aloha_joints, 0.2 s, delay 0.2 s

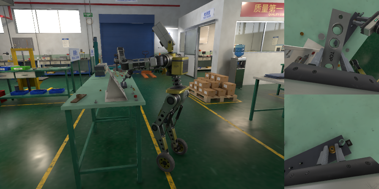R joints 68 4 -68 51 -129 53 15, 664 29 45, 54 32 -78, 52 -86 0, 22. L joints 82 42 -57 89 -102 102 17, 534 228 220, 23 -10 -97, -41 -91 0, 50. Torso joints 415. Base. Camera -716 1531 424, 57 -78 -26, -81 -58 -2
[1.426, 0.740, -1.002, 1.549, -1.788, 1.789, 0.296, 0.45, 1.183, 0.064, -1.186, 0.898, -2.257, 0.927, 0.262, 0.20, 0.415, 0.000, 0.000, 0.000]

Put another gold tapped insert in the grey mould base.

[1.435, 0.741, -0.997, 1.555, -1.783, 1.799, 0.301, 0.35, 1.179, 0.121, -1.202, 1.124, -2.288, 1.031, 0.370, 0.33, 0.416, 0.000, 0.000, 0.000]
